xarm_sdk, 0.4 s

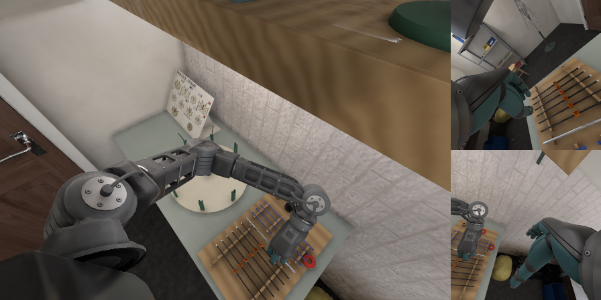R 361 -49 1301, 0 0 -100, 100 0 0, 96, tips 15 -12 123, 21 106 124, 4 106 125, -13 107 122. L 389 106 983, -2 -20 -98, 94 33 -9, 21, tips 15 -29 124, 23 -65 125, 6 -65 125, -10 -40 66. Base. Camera 190 70 1640, 25 58 -78, 92 -40 0
right.set_servo_cartesian([360.8, -49.2, 1300.7, -180.0, 0.0, 90.0])
right.set_gripper_position(850)
right.move_thumb(15.0, -12.1, 123.1)
right.move_index(21.1, 105.7, 124.2)
right.move_middle(4.0, 106.3, 125.3)
right.move_ring(-12.5, 106.7, 121.6)
left.set_servo_cartesian([388.8, 105.9, 983.1, -175.0, 10.3, 110.0])
left.set_gripper_position(187)
left.move_thumb(14.7, -29.0, 124.5)
left.move_index(23.3, -65.1, 125.5)
left.move_middle(6.1, -65.1, 125.2)
left.move_ring(-10.0, -40.3, 66.0)
base.move(0.0, 0.0, 0.0)

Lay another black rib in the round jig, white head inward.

left.set_servo_cartesian([396.5, 133.9, 984.8, -179.8, 0.1, 106.0])
left.move_thumb(14.7, -28.3, 124.4)
left.move_index(23.5, -65.9, 125.5)
left.move_middle(6.1, -65.4, 125.3)
left.move_ring(-10.0, -39.7, 65.3)
